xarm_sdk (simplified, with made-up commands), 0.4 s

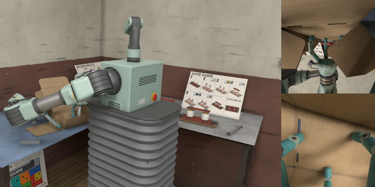R 433 -47 16, 1 1 -100, 40 92 1, 108, tips 0 -62 146, 55 30 146, -53 30 146. L 480 83 68, -27 -87 -41, 89 -6 -45, 142, tips 0 109 127, 95 -55 129, -96 -55 129. Base. Camera -713 1006 590, 54 -80 -25, -82 -57 6
right.set_servo_cartesian([433.1, -47.1, 16.3, 179.5, 0.2, 156.4])
right.set_gripper_position(644)
right.move_thumb(0.0, -62.2, 146.1)
right.move_index(54.7, 29.7, 145.7)
right.move_middle(-53.2, 29.9, 146.2)
left.set_servo_cartesian([479.8, 83.3, 67.7, -131.8, 52.6, 127.5])
left.set_gripper_position(850)
left.move_thumb(0.0, 109.2, 127.3)
left.move_index(95.4, -55.1, 129.1)
left.move_middle(-95.6, -55.4, 128.8)
base.move(0.0, 0.0, 0.0)

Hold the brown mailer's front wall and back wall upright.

right.set_servo_cartesian([431.5, -49.7, -0.8, 180.1, -0.1, 156.4])
right.set_gripper_position(654)
right.move_thumb(0.0, -63.0, 146.6)
right.move_index(54.6, 30.9, 146.7)
right.move_middle(-54.2, 31.0, 147.1)
left.set_servo_cartesian([456.2, 78.4, 81.4, -136.7, 55.5, 122.1])
left.move_thumb(0.0, 109.3, 127.1)
left.move_index(95.6, -55.3, 128.9)
left.move_middle(-95.6, -55.3, 128.8)
base.move(0.2, 0.1, 0.0)
